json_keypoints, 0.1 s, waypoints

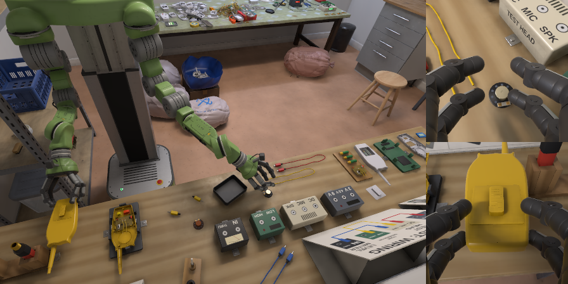R 585 -152 108, 85 -1 -52, -1 -100 0, 46, tips 18 -31 147, 18 31 146, -18 38 147, -18 -38 147. L 648 593 76, 36 71 -60, 89 -46 0, 24, tips 18 20 147, 18 -20 147, -18 -20 147, -18 20 146. Base. Camera 1085 229 846, -66 19 -73, 24 97 3
{"right": {"points": [483.1, -150.9, 170.5, 585.6, -119.1, 107.6, 585.0, -184.8, 107.6], "thumb": [18.4, -31.1, 146.8], "index": [18.4, 30.6, 146.5], "middle": [-18.4, 37.5, 147.1], "ring": [-18.4, -37.9, 147.2]}, "left": {"points": [604.3, 507.3, 147.7, 667.7, 583.0, 76.0, 628.4, 603.1, 76.1], "thumb": [18.4, 20.0, 146.5], "index": [18.4, -20.1, 146.5], "middle": [-18.4, -20.3, 146.9], "ring": [-18.4, 19.6, 146.3]}, "base": [0.0, 0.0, 0.000]}

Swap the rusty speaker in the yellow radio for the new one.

{"right": {"points": [483.4, -151.4, 170.2, 585.7, -118.4, 107.4, 585.7, -184.6, 107.6], "thumb": [18.4, -31.3, 146.8], "index": [18.4, 31.3, 146.2], "middle": [-18.4, -5.4, 132.1], "ring": [-18.4, 5.5, 132.2]}, "left": {"points": [617.5, 518.6, 122.3, 681.1, 594.2, 50.8, 642.3, 614.3, 50.8], "index": [18.4, -19.8, 146.6], "middle": [-18.4, -21.0, 147.0], "ring": [-18.4, 19.8, 145.9]}, "base": [0.0, 0.2, 0.000]}
